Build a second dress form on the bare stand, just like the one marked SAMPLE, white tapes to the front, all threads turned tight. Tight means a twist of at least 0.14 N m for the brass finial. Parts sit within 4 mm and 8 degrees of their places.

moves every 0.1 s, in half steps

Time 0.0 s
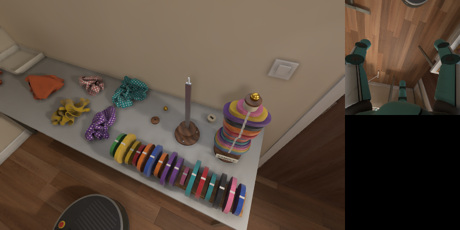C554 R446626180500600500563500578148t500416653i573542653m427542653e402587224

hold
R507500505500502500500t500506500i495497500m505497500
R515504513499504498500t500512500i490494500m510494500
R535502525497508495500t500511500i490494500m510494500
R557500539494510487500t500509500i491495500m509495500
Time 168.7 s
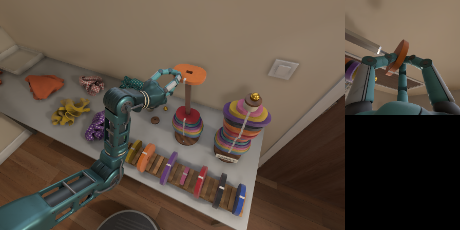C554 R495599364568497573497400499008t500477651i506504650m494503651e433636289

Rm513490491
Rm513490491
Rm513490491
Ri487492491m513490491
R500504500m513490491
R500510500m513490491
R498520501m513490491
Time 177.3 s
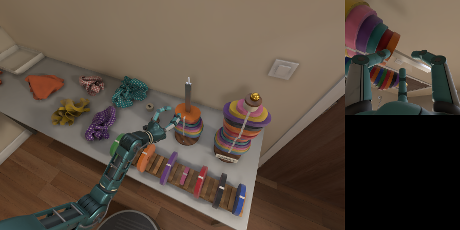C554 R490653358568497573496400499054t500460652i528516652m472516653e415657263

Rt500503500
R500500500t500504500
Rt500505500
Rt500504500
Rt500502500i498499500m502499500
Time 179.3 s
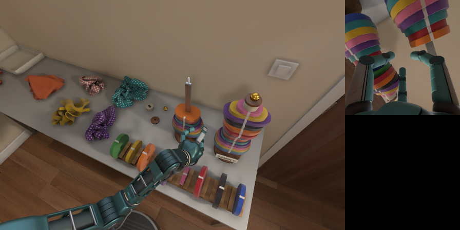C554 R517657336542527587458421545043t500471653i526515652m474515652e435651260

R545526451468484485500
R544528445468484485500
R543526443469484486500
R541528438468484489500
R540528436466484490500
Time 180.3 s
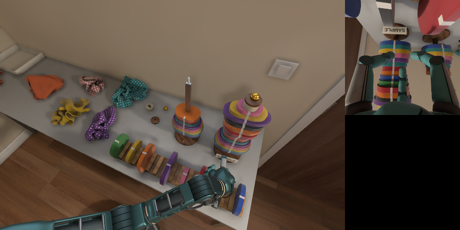C554 R538673301525568569427467559043t500471653i526515652m474515652e449644253

R529524410464482495500
R528520408465482497500
R526522407465482497500
R526524412467482496500
R526530421467480496500
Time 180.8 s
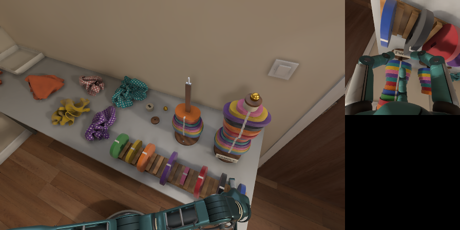C554 R545680277518585549417486554043t500471653i526515652m474515652e456640247

R527532438471482496500
R527534455475484494500
R523528473482488495500
R515520486487492497500
R509508496494496496500
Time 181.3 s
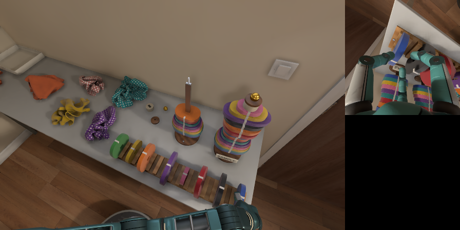C554 R551687267515592535410498544043t500471653i526515652m474515652e461635245

hold
R498500501
hold
hold
hold
R501504502
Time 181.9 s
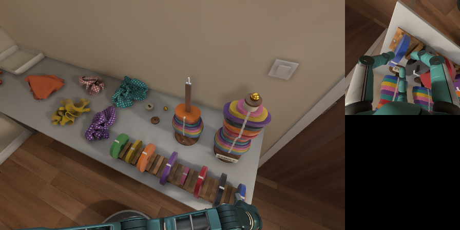C554 R551687266516593533410500543043t500471653i526515652m474515652e461635245

R503510505
R504518509
R505524511
R504528513
R504526512499502498500
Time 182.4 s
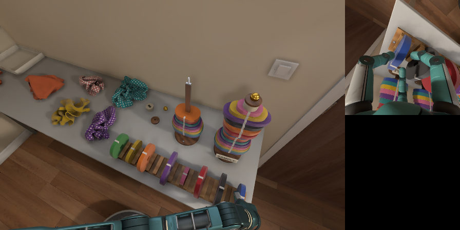C554 R552692268516593534410500543043t500471653i526515652m474515652e462633246

R504520507
R502514504
hold
hold
hold
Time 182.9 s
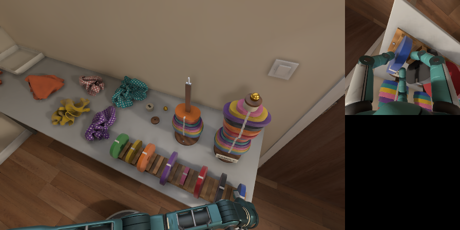C554 R553696269517593533410501544043t500471653i526515652m474515652e463633247

R500500500t500505500i496498500m504497500
hold
Rt500506500i496497500m504497500
Rt500505500i496497500m504497500
Rt500505500i496498500m504497500
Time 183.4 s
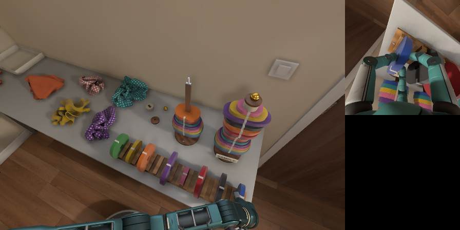C554 R553696269517593533410501544030t500478653i521512653m479512653e463633247

Rt500501500i496497500m505497500
Ri499500500m505497500
Rm506497499
Rm506496499
Rt500503499i498499499m503498499
Rt500509497i491495496m509495496
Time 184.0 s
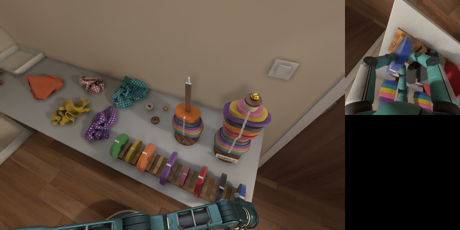C554 R553696269517593533410501544027t500477653i519511653m483510653e463633247

Rt500515494i484491492m515491491
Rt500517492i481489490m519489488
Ri485491492
R500496500t500517492m515490491
R500488500t500516493i487492492m515491491
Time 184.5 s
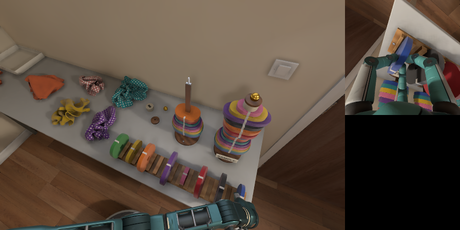C554 R553696269517593533410501544015t500480652i512507650m488507650e463633247

R500474500t500515493
R498460501503500501500
R496442497507502501500
R491428491512504501500
R484414486519508502500
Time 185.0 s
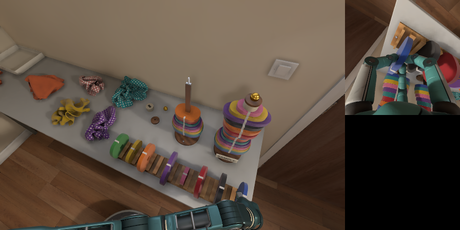C554 R553686269517592535411499545014t500480652i511506649m489506650e461635246

R479406484528512502500
R476404492535514503500
R477410507537514502500
R477416531537514502500
R477426558537514502500
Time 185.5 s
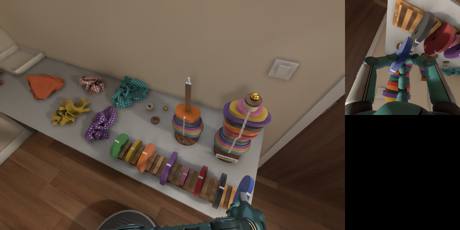C554 R547662269522580556416486553013t500480652i511506649m489506650e458638241

R476430574537514502500
R475432581537512502500
R472432579538512504500
R468432576538512504500
R464432571538512506500
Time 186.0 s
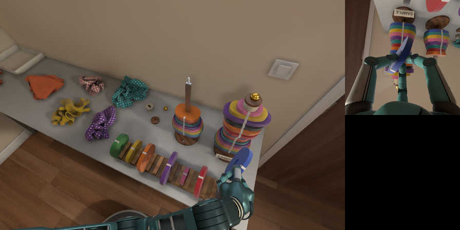C554 R540642290529557577424465555013t500480652i511506649m489506650e456640246

R460430569538510506500
R456432564539510507500
R451434560538508508500
R448434557537508511500
R446432553537508511500
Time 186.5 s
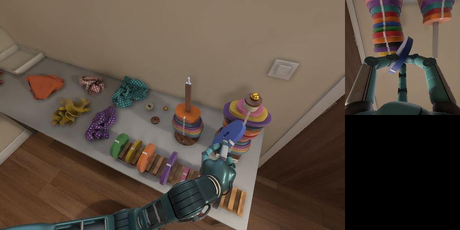C554 R529624306534531589432443546013t500480652i511506649m489506650e452643251

R443436548537506513500
R441438543537506515500
R438440537535506516500
R434440534535504516500
R432444529536504518500
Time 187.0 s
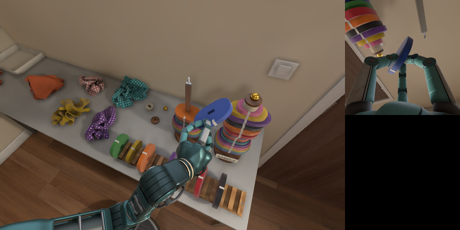C554 R515609316538509592442424531013t500480652i511506649m489506650e447645256

R430448525534504519500
R435454526532504520500
R443462533528506522500
R453476545525510523500
R468490562520516526500
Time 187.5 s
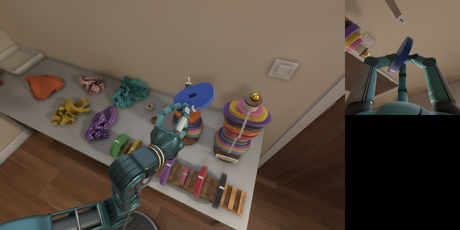C554 R499597324543491590459410510013t500480652i511506649m489506650e442646262

R482500578513520527500
R490506589511524526500
R495510594509526527500
R495510594508526530500
R497508589509524527500
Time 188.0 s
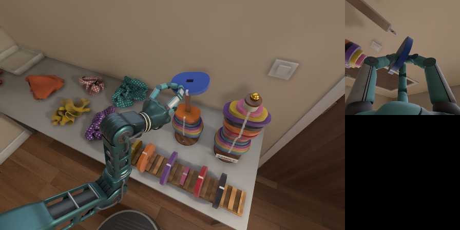C554 R496598347564494577486401505013t500480652i511506649m489506650e436641280

R497508580507522523500
R498506563505518520500
R497504544504512513500
R498502523502508508500
R500502509
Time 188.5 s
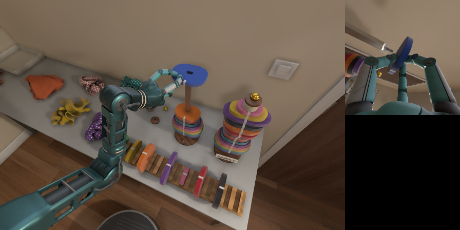C554 R496600362575502567501400501013t500480652i511506649m489506650e432635290

hold
hold
hold
hold
R499502503498500501500
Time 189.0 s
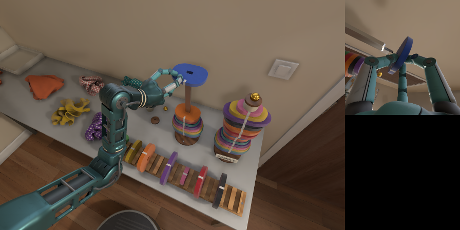C554 R496600362575502566502400501013t500480652i511506649m489506650e432634291

R499506503497500504500
R497516504497502504500
R497526504
R497534504498500501500
R498538501
